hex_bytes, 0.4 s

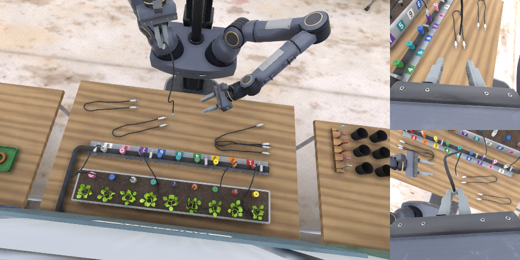R -77 631 541, 12 93 -35, -95 0 -32, 10. L 89 949 473, -78 61 -12, -15 0 99, 44. Base. Camera 1957, 4 94 35, 100 -5 0

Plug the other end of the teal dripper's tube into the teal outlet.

800800800800800800FED8008008008008008009A0800800800
